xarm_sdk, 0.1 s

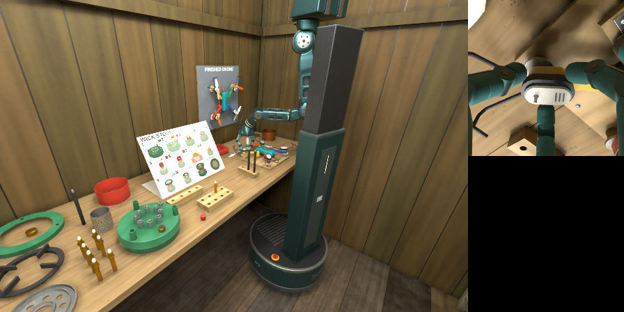R 279 183 855, -1 2 -100, -84 -54 0, 43, tips 0 -29 152, 25 14 152, -27 15 152. Base. Camera -723 941 1352, 76 -51 -40, -55 -83 1
arm.set_servo_cartesian([278.8, 182.5, 855.2, -179.8, 1.0, -57.3])
arm.set_gripper_position(244)
arm.move_thumb(0.0, -28.9, 152.3)
arm.move_index(25.1, 14.5, 152.0)
arm.move_middle(-26.6, 15.4, 152.4)
base.move(0.0, 0.0, 0.0)

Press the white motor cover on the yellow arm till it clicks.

arm.set_servo_cartesian([278.8, 182.5, 855.3, -179.8, 1.0, -57.3])
arm.set_gripper_position(257)
arm.move_thumb(0.0, -30.4, 152.2)
arm.move_index(26.5, 15.7, 152.0)
arm.move_middle(-27.1, 15.7, 152.4)
